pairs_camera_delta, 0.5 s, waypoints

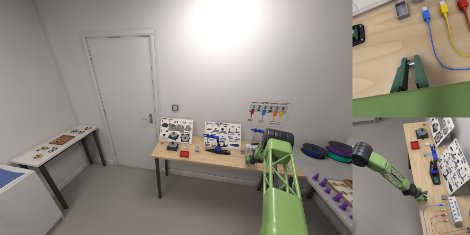R 726 444 1290, 11 46 88, 98 8 -17, 15. Base. Camera 970, 0 -91 -42

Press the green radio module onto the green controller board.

position x=-2 y=-7 z=-3 rotation rx=+0.0 ry=+0.0 rz=+0.0 grip=-15
